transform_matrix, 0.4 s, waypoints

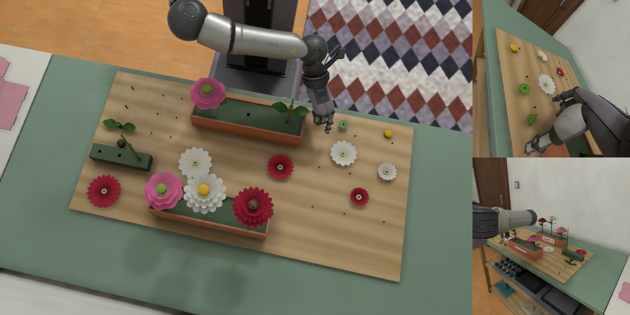R 388 247 840, 0 0 -100, 85 52 0, 57, tips 13 -8 104, 13 87 104, 5 37 62, -8 34 55. Base. Camera 887 141 1859, -31 -8 -95, -21 98 -1
matrix: -0.524 0.852 -0.004 0.388 0.852 0.524 -0.003 0.247 -0.001 -0.005 -1.000 0.840; gripper: 0.057; thumb: 0.013 -0.008 0.104; index: 0.013 0.087 0.104; middle: 0.005 0.037 0.062; ring: -0.008 0.034 0.055
base: 0.000 0.000 0.000

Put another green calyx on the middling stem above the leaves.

matrix: -0.524 0.852 -0.004 0.386 0.852 0.524 -0.003 0.246 -0.001 -0.005 -1.000 0.824; gripper: 0.026; thumb: 0.013 0.014 0.105; index: 0.013 0.065 0.105; ring: -0.009 0.034 0.055
